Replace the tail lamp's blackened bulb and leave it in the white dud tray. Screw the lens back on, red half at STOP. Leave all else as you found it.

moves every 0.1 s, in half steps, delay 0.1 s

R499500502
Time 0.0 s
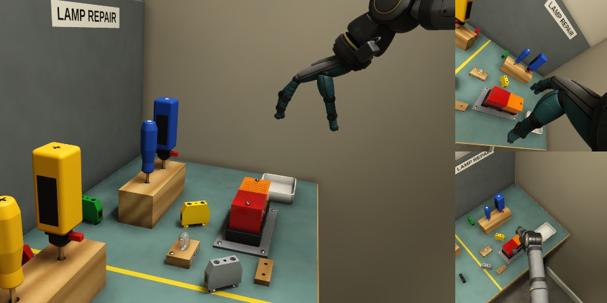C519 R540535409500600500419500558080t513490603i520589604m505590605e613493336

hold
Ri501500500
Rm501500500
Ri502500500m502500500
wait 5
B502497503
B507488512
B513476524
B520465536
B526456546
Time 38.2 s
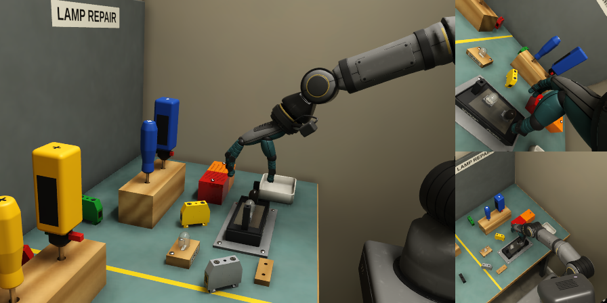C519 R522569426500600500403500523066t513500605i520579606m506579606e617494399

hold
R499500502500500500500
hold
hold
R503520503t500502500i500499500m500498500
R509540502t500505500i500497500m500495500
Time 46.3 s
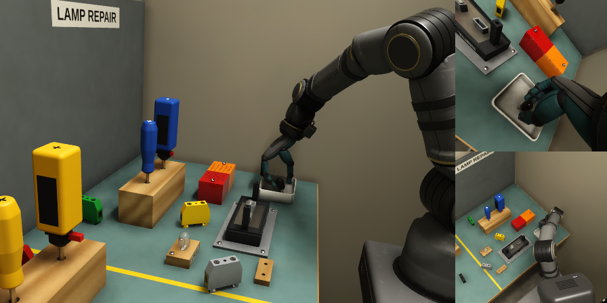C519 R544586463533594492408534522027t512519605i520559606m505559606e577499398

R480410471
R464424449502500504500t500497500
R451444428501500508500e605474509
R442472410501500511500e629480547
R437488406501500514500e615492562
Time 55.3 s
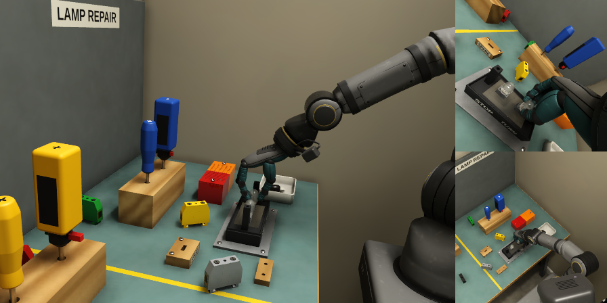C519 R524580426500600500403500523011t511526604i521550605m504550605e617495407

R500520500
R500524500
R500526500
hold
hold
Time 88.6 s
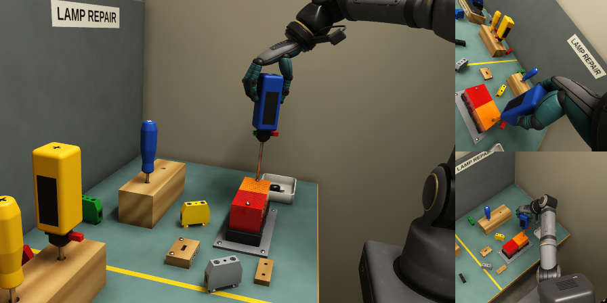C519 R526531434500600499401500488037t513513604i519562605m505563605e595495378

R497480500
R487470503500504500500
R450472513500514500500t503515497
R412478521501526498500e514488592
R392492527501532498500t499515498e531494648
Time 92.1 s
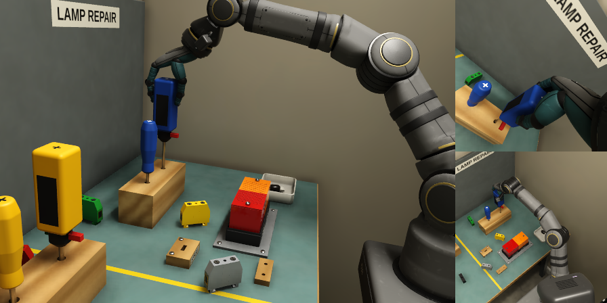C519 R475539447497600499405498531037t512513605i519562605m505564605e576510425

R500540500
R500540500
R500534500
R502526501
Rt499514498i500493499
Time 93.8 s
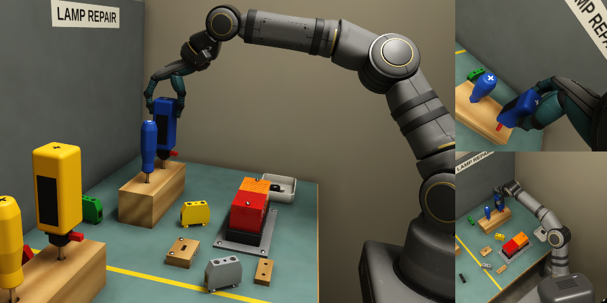C519 R475544447498600499404498529043t511510605i520565606m505567606e577511427

R567446485501490498500t501486500i500516500m500514500
R592468480t501491499m500510499
R610486477t501496499e615434458
R614494475e613438435
R610498474e602450424
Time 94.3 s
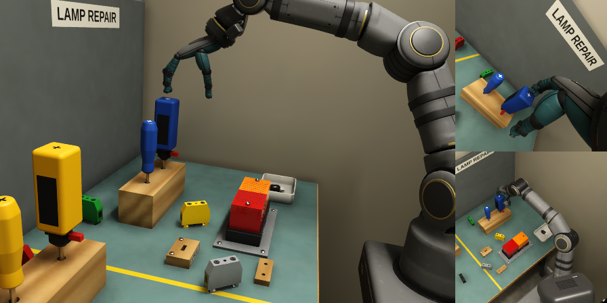C519 R489533443499600500403499522074t512496604i520583606m505583605e590503423

R601504475e593470444
R575504482500500497500e571488473
R545500490e544498494
Re517502501
R503500500
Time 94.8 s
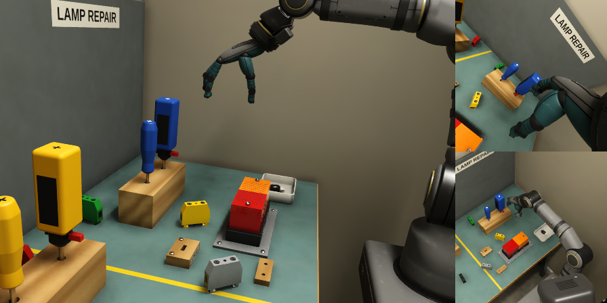C519 R508533439499600500403499523075t513495604i520583606m505583605e609496413

hold
hold
hold
hold
hold
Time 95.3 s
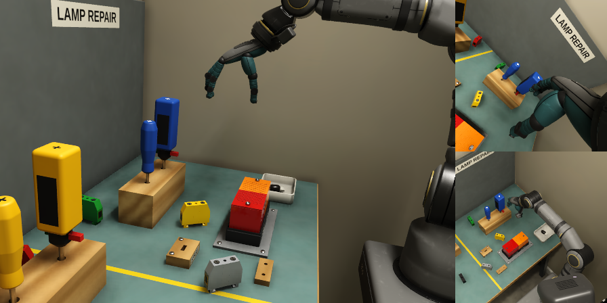C519 R509533438500600500403500522075t513495604i520583606m505583605e609496413

hold
hold
hold
hold
hold
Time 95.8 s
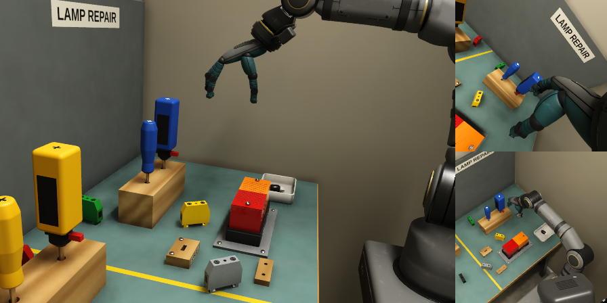C519 R509533438500600500403500522075t513495604i520583606m505583605e609496413

done
